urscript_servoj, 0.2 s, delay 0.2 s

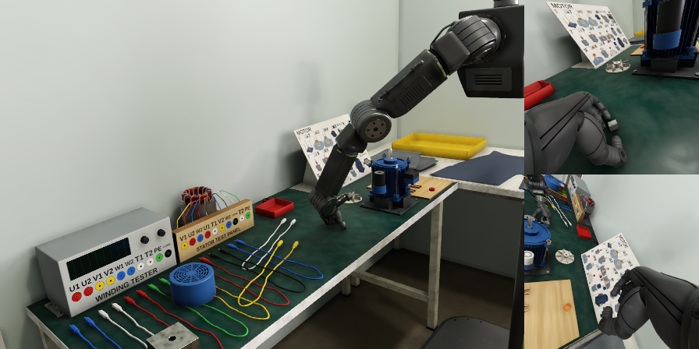R joints 37 69 -42 102 84 -56 -18, 508 -316 322, 0 0 -100, 76 66 0, 10, tips 14 23 90, 15 56 92, 5 36 62, -9 34 56, -18 32 50. L joints 50 29 -134 34 30 46 79, 442 242 0, -28 -39 -88, -79 62 -2, 19, tips 13 -17 90, 14 -61 91, 5 -37 62, -8 -34 55, -18 -33 50. Torso joints 871. Base. Camera -338 1377 627, 68 -67 -29, -72 -69 -8
servoj([0.6536, 1.2001, -0.7274, 1.7868, 1.4639, -0.9758, -0.3214]) # right
rq_move(222) # right
set_thumb([0.014, 0.023, 0.090]) # right
set_index([0.015, 0.056, 0.092]) # right
set_middle([0.005, 0.036, 0.062]) # right
set_ring([-0.009, 0.034, 0.056]) # right
set_little([-0.018, 0.032, 0.050]) # right
servoj([0.8777, 0.5108, -2.3356, 0.6008, 0.5262, 0.8061, 1.3780]) # left
rq_move(195) # left
set_thumb([0.013, -0.017, 0.090]) # left
set_index([0.014, -0.061, 0.091]) # left
set_middle([0.005, -0.037, 0.062]) # left
set_ring([-0.008, -0.034, 0.055]) # left
set_little([-0.018, -0.033, 0.050]) # left
set_torso([0.871])
set_base([0.000, 0.000, 0.0000])

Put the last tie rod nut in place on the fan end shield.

servoj([0.6538, 1.1989, -0.7278, 1.7859, 1.4635, -0.9758, -0.3216]) # right
set_thumb([0.014, 0.022, 0.090]) # right
set_index([0.014, 0.056, 0.092]) # right
servoj([0.7370, 0.3727, -2.3092, 0.2063, 0.4737, 1.0573, 1.5562]) # left
set_thumb([0.014, -0.017, 0.090]) # left
set_index([0.013, -0.061, 0.091]) # left
set_little([-0.017, -0.033, 0.050]) # left
